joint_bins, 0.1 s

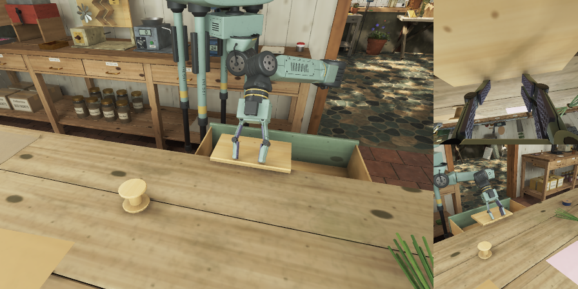R joints -31 90 76 122 -70 -76 -37, 686 -297 37, 44 -42 -79, 79 61 11, 62. Torso joints 587. Camera 1100 -638 414, -72 42 -55, 50 86 0

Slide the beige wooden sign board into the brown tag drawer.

118 128 123 141 124 124 125 217 126
